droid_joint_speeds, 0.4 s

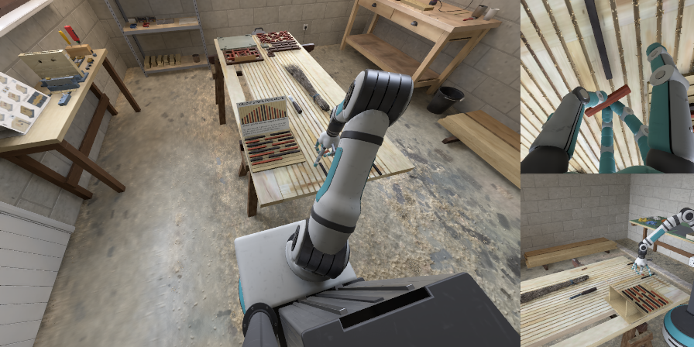R joints 35 37 98 0 43 -56, 520 -323 815, 1 -2 -100, 93 37 1, 11, tips 0 -14 146, 89 -29 145, 8 11 146, -8 11 145, -90 -29 145. Torso joints 604. Base. Head -15 56. Camera 11 167 1538, 54 -14 -83, -26 -97 0

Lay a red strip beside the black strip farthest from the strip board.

[0.36, 0.12, -0.18, 0.03, 0.01, -1.11, 1.00, 0.000, 0.000, 0.000, 0.000, 0.000, 0.000, 0.003, -0.003, 0.000, -0.003, -0.003, 0.000, 0.000, 0.000, 0.000, 0.000, 0.000, 0.000, 0.000, 0.00, 0.00]
